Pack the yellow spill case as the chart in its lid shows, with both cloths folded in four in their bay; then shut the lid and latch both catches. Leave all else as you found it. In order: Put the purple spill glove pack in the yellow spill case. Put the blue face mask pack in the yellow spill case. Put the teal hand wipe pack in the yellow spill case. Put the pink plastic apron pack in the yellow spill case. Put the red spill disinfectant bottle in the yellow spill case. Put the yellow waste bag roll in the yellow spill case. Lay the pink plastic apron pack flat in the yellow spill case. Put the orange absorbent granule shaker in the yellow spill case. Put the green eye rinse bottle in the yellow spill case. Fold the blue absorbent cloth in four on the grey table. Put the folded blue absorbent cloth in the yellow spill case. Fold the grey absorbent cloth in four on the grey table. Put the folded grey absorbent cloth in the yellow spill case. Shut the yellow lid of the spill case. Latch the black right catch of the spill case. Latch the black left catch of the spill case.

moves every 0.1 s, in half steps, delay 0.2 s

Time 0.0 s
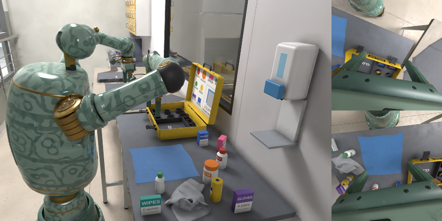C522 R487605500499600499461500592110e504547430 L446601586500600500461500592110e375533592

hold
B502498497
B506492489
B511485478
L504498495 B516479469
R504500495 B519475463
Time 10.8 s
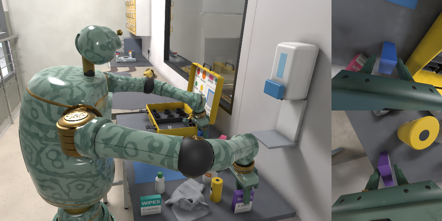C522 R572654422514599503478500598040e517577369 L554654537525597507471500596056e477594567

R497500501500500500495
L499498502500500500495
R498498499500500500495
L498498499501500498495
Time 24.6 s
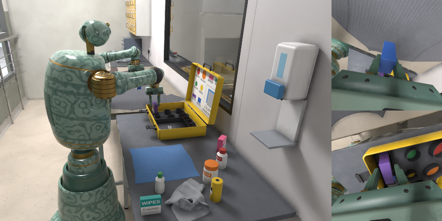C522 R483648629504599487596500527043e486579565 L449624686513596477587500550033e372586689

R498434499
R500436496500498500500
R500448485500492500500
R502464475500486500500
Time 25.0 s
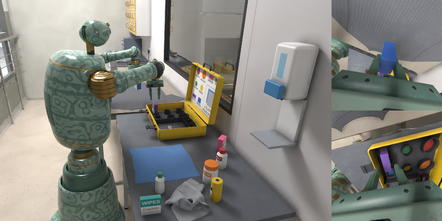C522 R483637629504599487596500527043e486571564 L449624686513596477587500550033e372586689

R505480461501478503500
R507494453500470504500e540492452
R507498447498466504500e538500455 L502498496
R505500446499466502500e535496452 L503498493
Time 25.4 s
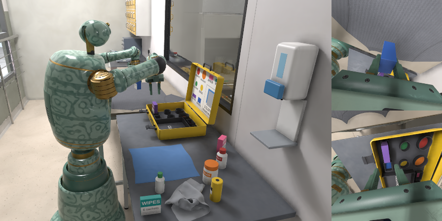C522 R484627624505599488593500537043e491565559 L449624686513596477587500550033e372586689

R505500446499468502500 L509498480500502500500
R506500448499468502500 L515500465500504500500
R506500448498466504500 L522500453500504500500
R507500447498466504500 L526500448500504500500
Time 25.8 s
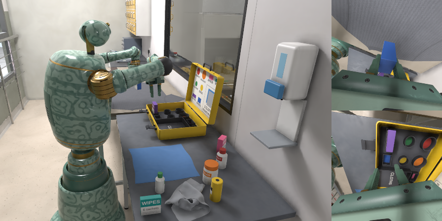C522 R485627614506599490582501557043e499563548 L450624685513596477587500550033e373586689

R507498447499468502500 L528498444500506500500
R506498448501468503500 L526498444500506500500
R507500447500468504500 L526500444500506500500
R507500447498468504500 L525500445
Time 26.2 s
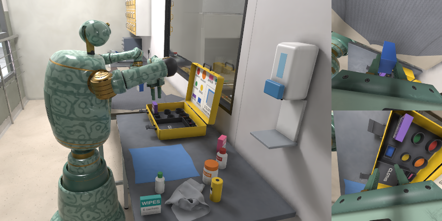C522 R487627603506599491566503575043e504561537 L455625675512597477588500547033e379586689

R506500448499466502500 L528498444499504497500
R506498448499466502503 L528498444499506497500
R506498448499468502500 L526500444500506500500
R506500448499468502500 L525500445500506500500
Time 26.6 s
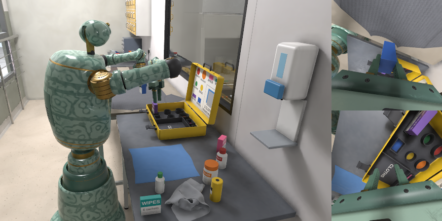C522 R489627590506600494542503591043e508560525 L462625661511596476590500543033e386587688

R505500446499468502500 L525500445
R505498448498468504500 L525498445500504500500
R505498448498468504500 L526498444500506500500
R506500448499468502500 L528500444500506500500
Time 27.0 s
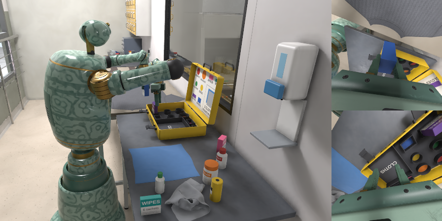C522 R491627579506600496518503598046e510559513 L468625649510596476592500540033e395588685

R506500448501466503500 L527500446500504500500
R506498448501466503500 L525500445501504498500
R505498446499468502500 L526500444499506497500
R505500446499468502500 L526500444498506499500
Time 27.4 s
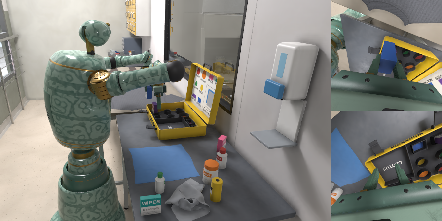C522 R492627568505600498492503600046e509558500 L474625638509597476593501536033e405588682

R506500448499468502500 L525498445500504500500
R506498448499468502500 L528498444500504500500
R505498448498468504500 L526500444501506498500
R507500447498466504500 L525500445501506498500
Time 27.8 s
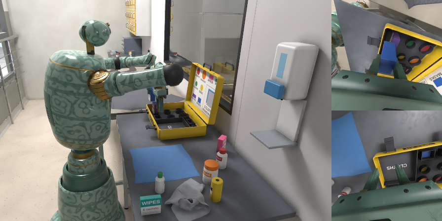C522 R494627556504600499468502595046e507559487 L480625626508597475595500533033e415588676

R507500447499466502500 L525500445
R506500448500468500500 L526500448500504500500
R504500454499472502500 L521500455500506500500
R504498460499476502500 L515498463
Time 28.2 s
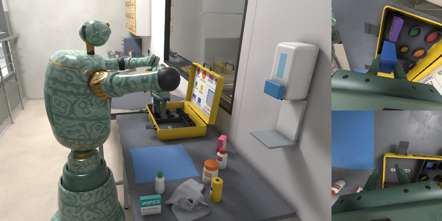C522 R496627545502600500445501583046e503560473 L486626614507597475596500529033e424587669

R501498472499482502500 L510498476
R500498485498490499500 L506500485499502497500
R500500494498496499500
L501498498500500500500
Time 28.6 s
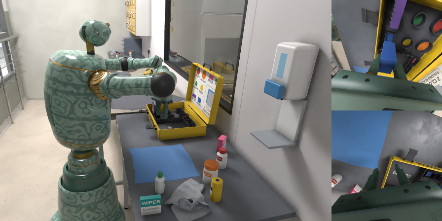C522 R497627536500600501431499572046e498563464 L489625606507597475596500526033e430587663

hold
R498498499500500500500
hold
hold
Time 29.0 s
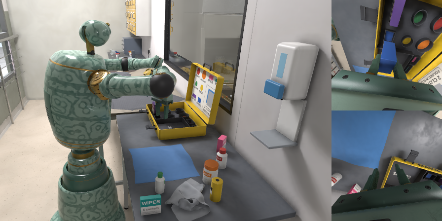C522 R497627535500600500429500571046e497563463 L490625605507597475597500526033e431587663

L497500501
hold
hold
L499498502
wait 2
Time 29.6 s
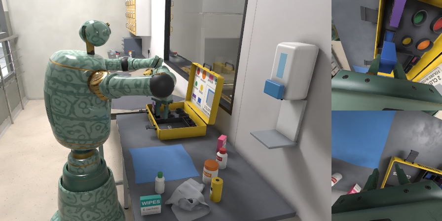C522 R497627535500600500429500571046e497563463 L490626605507597475597500526033e431587663

L499512502
L498526504
L498538504
L501544503e494538498
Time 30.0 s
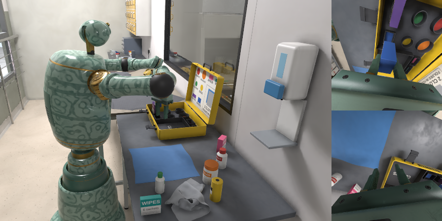C522 R497627535500600500429500571046e497563463 L490628605507597475597500526033e431588663

L499546502
L498544499
L498538499
L498532499
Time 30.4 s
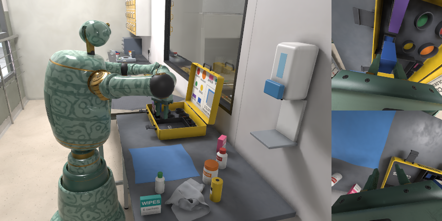C522 R497627535500600500429500571046e497563463 L490637606507597475597500526033e429595663

L500522500
L500512500
L498506499
hold
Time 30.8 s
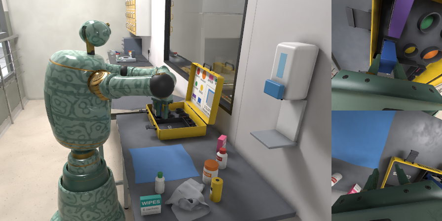C522 R497627535500600500429500571046e497563463 L490643606507597475597500526033e428599662

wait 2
L500500500
L500504500
L498508499
L497514501500502500500
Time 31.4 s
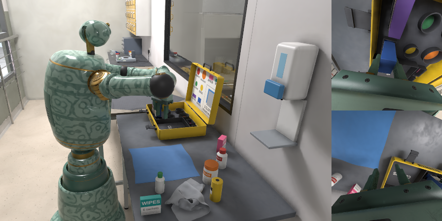C522 R497627535500600500429500571046e497563463 L490644606507597475597500526033e428600662

L499518502
L500520500
R500500500 L498524504
L498518504
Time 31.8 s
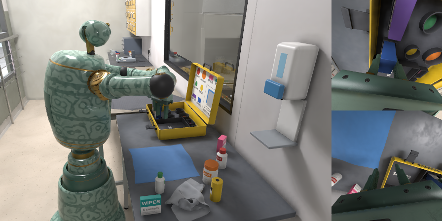C522 R497627535500600500429500571046e497563463 L490647606507596474597500525033e428602662

L498512504
L498508504
hold
hold
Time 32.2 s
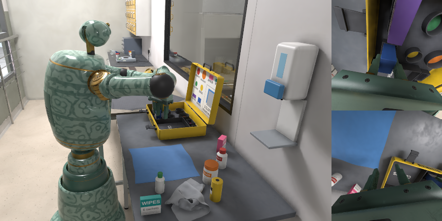C522 R497627535500600500429500571046e497563463 L490651606507596474597500525033e427604661

hold
L498500504502500501517
hold
hold
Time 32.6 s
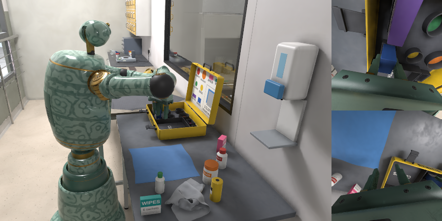C522 R497627535500600500429500571046e497563463 L490651606507596474597500525033e427605661

hold
L499498497
hold
hold
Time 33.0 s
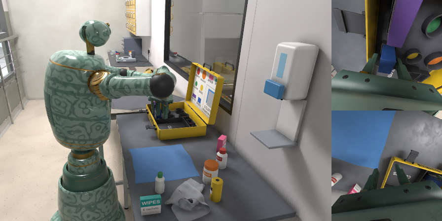C522 R497627535500600500429500571046e497563463 L490651606507597475597500525050e427605661

hold
L500492500
L500484500
L498470499
L498456499
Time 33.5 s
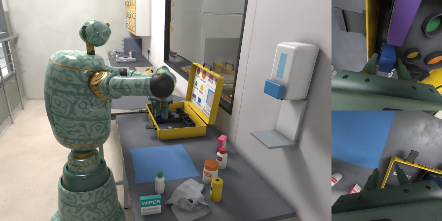C522 R497627535500600500429500571046e497563463 L490650606507597475597500525050e427604661

L500442500
L500436500
L499434502
L499436502
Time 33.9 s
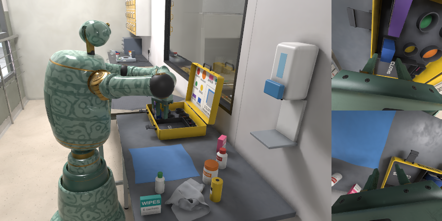C522 R497627535500600500429500571046e497563463 L490640606507597475597500525050e429598662

L500448506498492499500
L499462513496484498504
L499478523496478498500
L498490530497472497505
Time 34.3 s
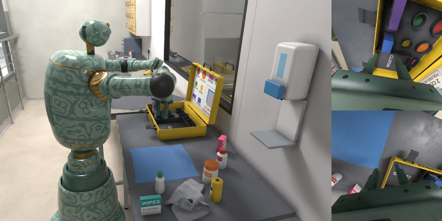C522 R497627535500600500429500571046e497563463 L490628607508596475596499529050e430589664

L498496532497468497500
L498498532497466497503
L498498532497468497500
L498496532497468497503
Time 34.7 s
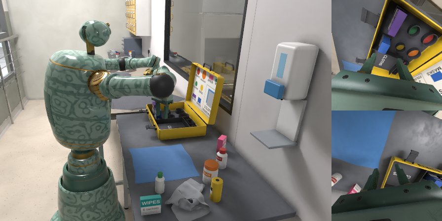C522 R497627535500600500429500571046e497563463 L490626613516595475587498549060e425588669

L498496532497468497500e475504518
L498498532497468497503
L498498532497468497500
L498496532497468497503
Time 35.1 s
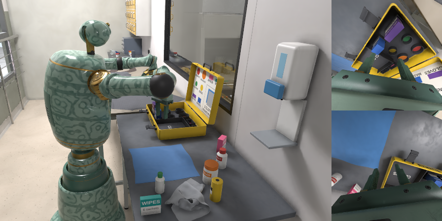C522 R497627535500600500429500571046e497563463 L489625620524594478572498569066e419588673

L497496533499468497500
L497496533497468497503
L498496532498468495500
L495498533497468497500
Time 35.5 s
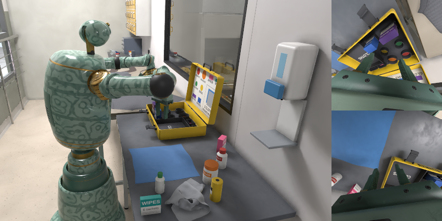C522 R497627535500600500429500571046e497563463 L489625628532593483553498585072e414587677

L495498533497466497500
L497496533497468497505
L497496533497468497500
L498496532499468497500
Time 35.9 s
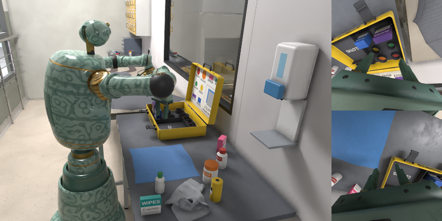C522 R497627535500600500429500571046e497563463 L488624635538592490530499595077e409586680

L497496529499472497500
L496498524499476497503
L497498518499482497500
L497498512498490499500
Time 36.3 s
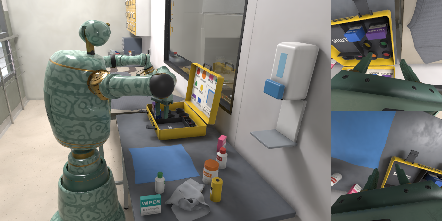C522 R497627535500600500429500571046e497563463 L488623641541591497508500600080e406585682

L498498504500496500500
hold
hold
hold
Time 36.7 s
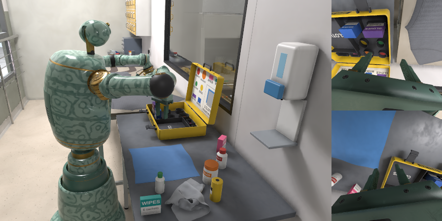C522 R497627535500600500429500571046e497563463 L488623644542591499501500600080e404585682

B500498497
B500491489
L501500498 B500481477
B500471464
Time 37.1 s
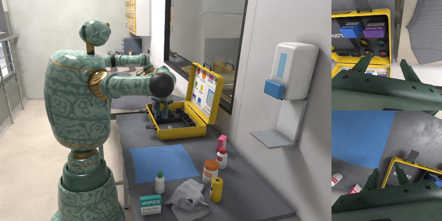C522 R497627534500600500430500571046e497563463 L488623643542591499502500600080e405585682

B500463454
B499456445
L498498499 B499449437
B498446433
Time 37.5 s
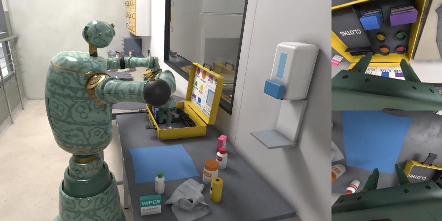C522 R501627509500600500438500579046e494563442 L506624618542591494513500599080e424585669

B498444431
B498444431
B498445433
B499448437
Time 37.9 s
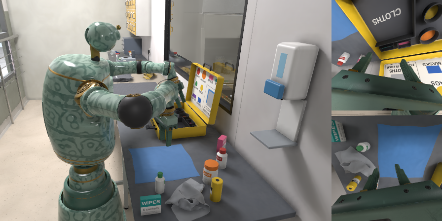C522 R501627465500600500456500590046e481563401 L528624570540591486533500594080e458585638

B499454444
B499462453
B500470463
B500480475
